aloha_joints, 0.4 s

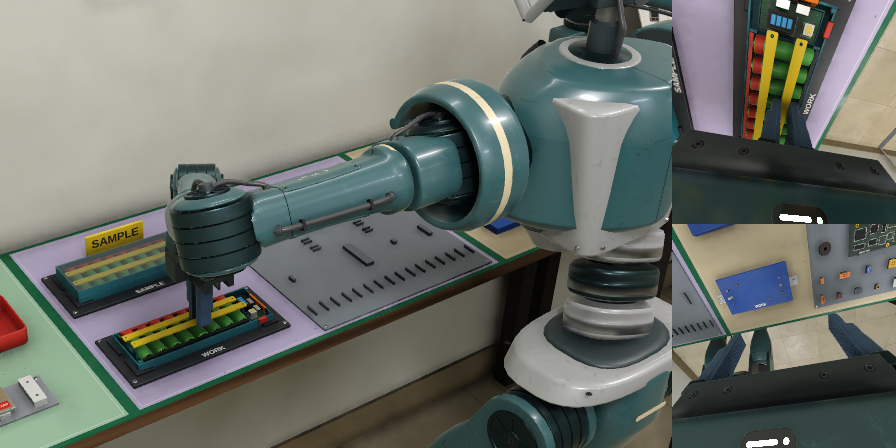R joints 101 82 -87 131 -79 100 -129, 313 -322 221, -1 -1 -100, -1 -100 1, 110. L joints 67 90 -89 118 -101 71 -60, 321 415 42, 0 0 -100, -100 1 0, 10. Torso joints 390. Base. Camera -739 1025 934, 67 -54 -52, -60 -80 5
[1.167, 1.572, -1.555, 2.068, -1.764, 1.236, -1.049, 0.09, 1.769, 1.435, -1.514, 2.292, -1.382, 1.753, -2.257, 1.00, 0.390, 0.000, 0.000, 0.000]

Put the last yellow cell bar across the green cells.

[1.157, 1.567, -1.561, 2.061, -1.773, 1.222, -1.047, 0.00, 1.769, 1.434, -1.514, 2.292, -1.382, 1.753, -2.257, 1.00, 0.390, 0.000, 0.000, 0.000]
